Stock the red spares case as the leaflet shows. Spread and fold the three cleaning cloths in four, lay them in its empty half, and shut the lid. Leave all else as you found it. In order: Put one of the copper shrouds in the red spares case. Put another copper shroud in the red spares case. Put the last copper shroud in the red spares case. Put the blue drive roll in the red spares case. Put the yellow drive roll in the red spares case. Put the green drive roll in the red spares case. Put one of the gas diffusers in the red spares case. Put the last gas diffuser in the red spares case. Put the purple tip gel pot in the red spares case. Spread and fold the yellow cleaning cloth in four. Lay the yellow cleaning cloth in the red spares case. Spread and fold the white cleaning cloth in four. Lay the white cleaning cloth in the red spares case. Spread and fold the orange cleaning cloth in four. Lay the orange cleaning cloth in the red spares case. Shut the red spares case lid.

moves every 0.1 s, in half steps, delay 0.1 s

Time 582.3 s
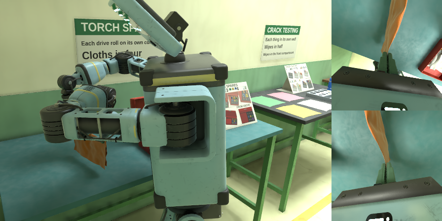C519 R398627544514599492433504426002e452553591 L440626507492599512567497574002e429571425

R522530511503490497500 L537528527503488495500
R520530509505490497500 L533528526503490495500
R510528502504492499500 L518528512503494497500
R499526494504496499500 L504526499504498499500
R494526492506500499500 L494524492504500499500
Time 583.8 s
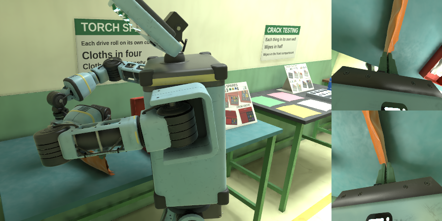C519 R395642535519598506440517421002e439559575 L440641502498597523559483579002e429582412

R472534463511500496500 L472534461510498494500
R472538463511500496500 L470538460510498494500
R470536460511500496500 L472538461509500496500
R477534468509498496500 L477534468509500496500
R483532477509498496500 L483532477509500496500
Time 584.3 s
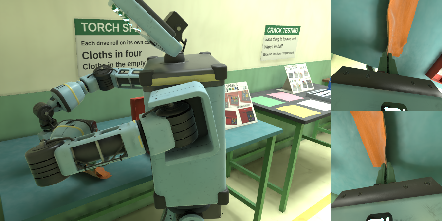C519 R386651524523596516442527423002e431567556 L431650490502595532558473577002e431588397

R485530484509500496500 L486530482509500496500
R486530482509500498500 L486530482509500496500
R489526485509500498500 L490528483507498497500
R493524488509498498500 L493524488507498497500
R492522492507498497500 L494522490507500497500
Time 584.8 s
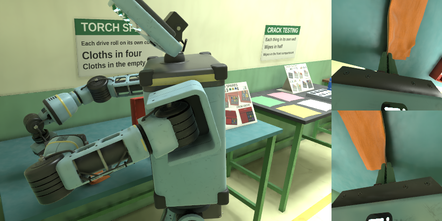C519 R382659519526593524443535425002e430577539 L427658485505592539556465575002e435593389

R494520492507498497500 L494520492507500497500
R497512495 L495512495
hold
hold
R500500500
